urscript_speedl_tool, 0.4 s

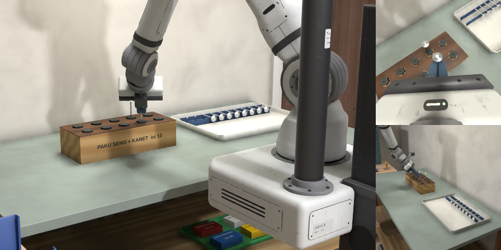R -124 392 1632, -5 71 70, 100 0 6, 2. Base. Camera 506, 0 26 97, 100 0 0

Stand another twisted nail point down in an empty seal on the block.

speedl(in_tool([-0.006, -0.012, -0.005, 0.00, 0.00, 0.00]), a=5)
rq_move(255)
set_base([0.000, 0.000, 0.000])
